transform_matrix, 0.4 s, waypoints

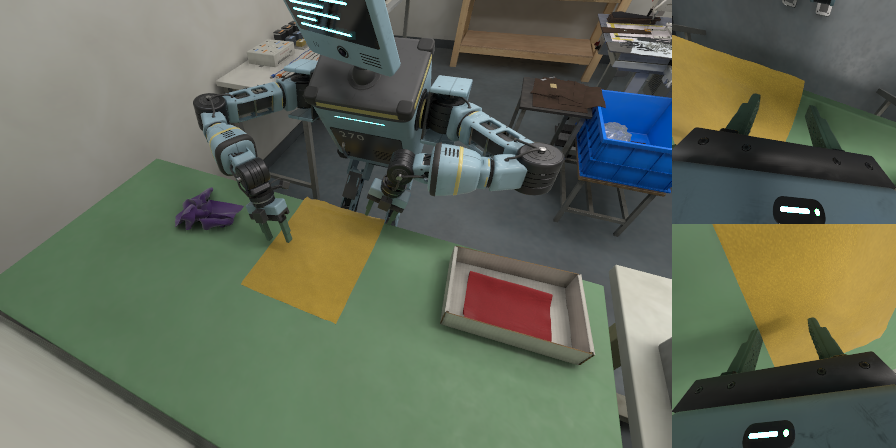R 565 -104 39, 16 28 -95, -2 96 28, 64. L 373 145 39, 0 -25 -97, -3 97 -25, 64. Base. Camera 1038 339 751, -60 -31 -73, -41 91 -5
right matrix: -0.986 -0.021 0.165 0.565 0.027 0.959 0.282 -0.104 -0.164 0.282 -0.945 0.039; gripper: 0.064
left matrix: -0.999 -0.034 0.000 0.373 -0.033 0.968 -0.248 0.145 0.008 -0.248 -0.969 0.039; gripper: 0.064
base: 0.000 0.000 0.000

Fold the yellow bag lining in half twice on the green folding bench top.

right matrix: -0.998 -0.016 0.053 0.412 0.016 0.828 0.560 -0.132 -0.053 0.560 -0.827 0.040
left matrix: -1.000 -0.013 -0.002 0.351 -0.010 0.833 -0.554 0.167 0.009 -0.554 -0.833 0.042
